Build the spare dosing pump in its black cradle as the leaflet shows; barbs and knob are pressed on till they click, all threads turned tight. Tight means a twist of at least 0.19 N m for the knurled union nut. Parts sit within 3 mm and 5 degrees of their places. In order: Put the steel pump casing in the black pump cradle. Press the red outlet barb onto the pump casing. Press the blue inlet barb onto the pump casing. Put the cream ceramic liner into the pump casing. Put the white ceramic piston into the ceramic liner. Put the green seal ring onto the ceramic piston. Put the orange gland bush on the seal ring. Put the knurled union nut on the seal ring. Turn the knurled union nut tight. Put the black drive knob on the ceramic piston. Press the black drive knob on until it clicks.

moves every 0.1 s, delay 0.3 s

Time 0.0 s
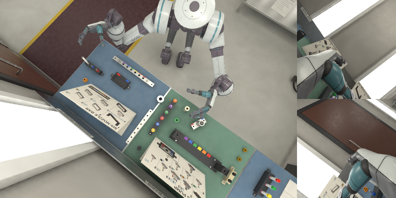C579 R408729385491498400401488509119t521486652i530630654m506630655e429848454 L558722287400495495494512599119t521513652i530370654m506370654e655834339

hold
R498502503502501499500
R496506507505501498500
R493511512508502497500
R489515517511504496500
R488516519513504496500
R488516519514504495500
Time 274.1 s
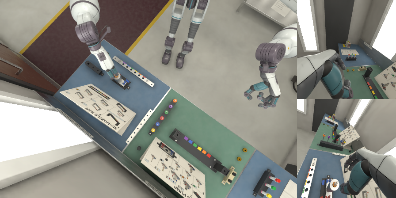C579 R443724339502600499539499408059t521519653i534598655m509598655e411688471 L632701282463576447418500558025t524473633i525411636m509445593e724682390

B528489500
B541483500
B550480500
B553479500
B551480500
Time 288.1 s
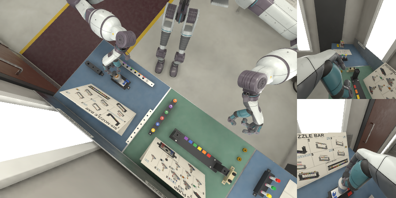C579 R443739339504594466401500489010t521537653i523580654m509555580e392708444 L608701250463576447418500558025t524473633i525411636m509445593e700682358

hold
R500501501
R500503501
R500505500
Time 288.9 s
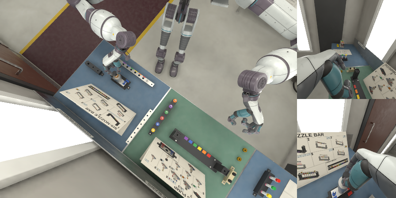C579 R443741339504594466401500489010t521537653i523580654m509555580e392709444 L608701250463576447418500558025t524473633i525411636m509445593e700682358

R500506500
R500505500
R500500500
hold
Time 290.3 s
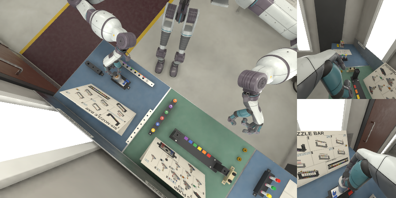C579 R443743339504594466401500489011t522537653i523580655m509555580e393709445 L608701250463576447418500558025t524473633i525411636m509445593e700682358

Rt500496500i499504500
Rt500492500i499508500m500499505
Rt500493500i499506500m500499508
Rt500496500i500503500m500499509
Rm500500508
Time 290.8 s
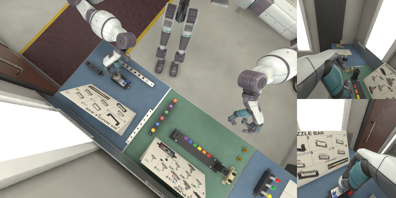C579 R443743339504594466401500489016t522533653i523584655m509555580e392709445 L608701250463576447418500558025t524473633i525411636m509445593e700682358

hold
R500497500
R500488500m500501502
R503482500
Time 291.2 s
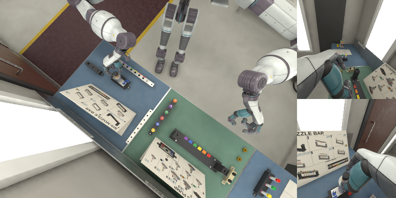C579 R443743339504594466401500489023t521527653i522588655m509554590e392709445 L608701250463576447418500558025t524473633i525411636m509445593e700682358

R514486501
R522493501
R519500501e505506484
R511504500e501499491
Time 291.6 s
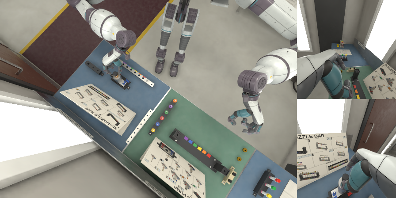C579 R444738340504594466401500489024t521527653i523588655m509555593e392709443 L608700250463576447418500558025t524473633i525411636m509445593e700681358

R505503500
hold
hold
hold
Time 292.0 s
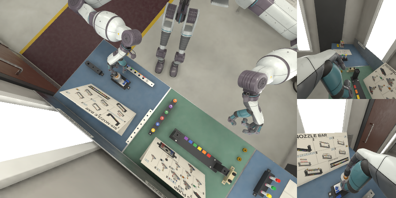C579 R451738340504594466401500489024t521527653i523588655m509555593e394711437 L608701250463576447418500558025t524473633i525411636m509445593e700681358

R500501500
R500503500
R500505500
R500506500
R500508500
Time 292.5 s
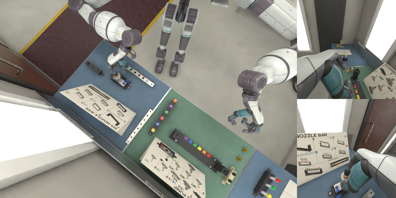C579 R451738340504594466401500489024t521527653i523588655m509555593e394711437 L608701250463576447418500558025t524473633i525411636m509445593e700682358

R500510500i499501501
R500512500
R500514499i498504501
R500515499
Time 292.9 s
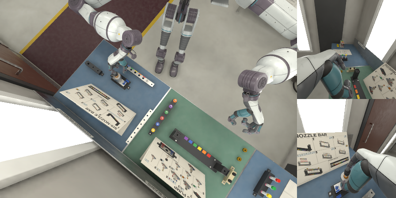C579 R451739340503594465401499489023t521527653i523586654m509555593e395712437 L608700250462576447418500558025t524473633i525411636m509445593e700681358

R500518499i498506501
R500520498i497507502
R499501498500500499500 L498501498
R499501498501500499500i497509502
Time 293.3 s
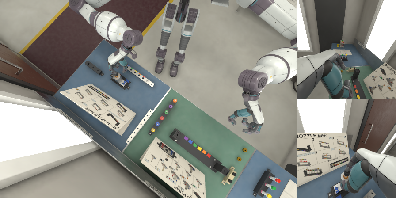C579 R450739340501593465401497489022t521527653i523585654m509555593e395712438 L609701250462576447418500558025t524473633i525411636m509445593e700681358

Ri498506501
Ri498503500
hold
hold
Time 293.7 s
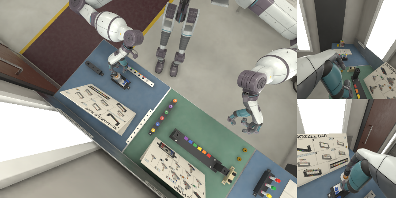C579 R450739340500593464401495489024t521527653i522589655m509555593e395713437 L608702250463576448418500558025t524473633i525411636m509445593e700682358

hold
hold
R498495500i499502500e495486500
R497485502t500499500i498503499e491474499
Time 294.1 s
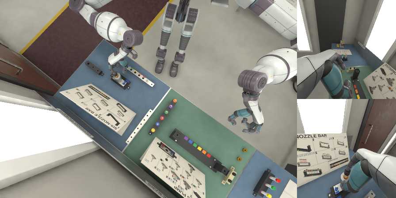C579 R450739340501593465401496489025t521527653i522590655m509555593e395713437 L608701250462576447418500558025t524473633i525411636m509445593e700682358

R493476509t500496500i499504499e489471507
R488473519t500492500i499505499e488473520
R484474525t500490500i500507500e487472530
R488484518t500489500i500509500
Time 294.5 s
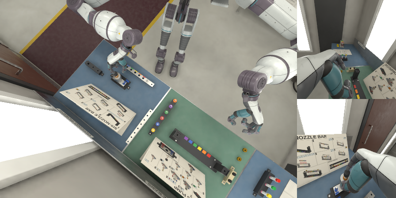C579 R449736340501594465401497489026t521527653i522592655m509555593e393707437 L608701250462576447418500558025t524473633i525411636m509445593e700681358

hold
hold
hold
R500500499
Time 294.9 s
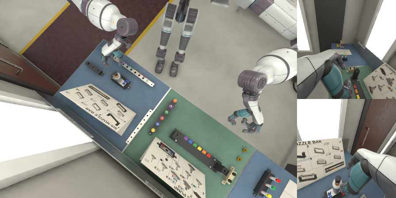C579 R444726349501593464401497489040t521517653i521599655m509555593e388697446 L608701250462576447419500558025t524473633i525411636m509445593e700681358

hold
hold
hold
hold
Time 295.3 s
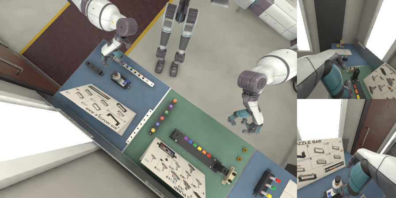C579 R444726348501594465401497489045t521513653i521603655m509555593e388697446 L608701250463576447418500558025t524473633i525411636m509445593e700682358

hold
hold
hold
hold
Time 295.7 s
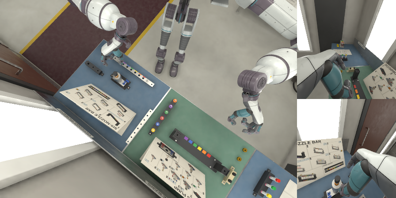C579 R444726349501594465401497489046t521513653i521603655m509555593e388696446 L608701250463576447418500558025t524473633i525411636m509445593e700682358

hold
hold
hold
hold
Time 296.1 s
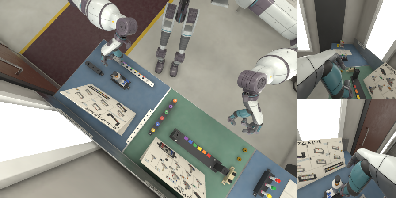C579 R444726349501594465401497489046t521513653i521603655m509555593e388696446 L608701250463576447418500558025t524473633i525411636m509445593e700682358

hold
hold
hold
hold
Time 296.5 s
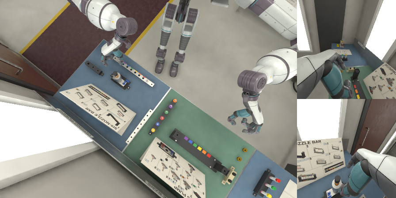C579 R444726348501594465401497489046t521513653i521603655m509555593e388696446 L608701250463576447418500558025t524473633i525411636m509445593e700682358

done
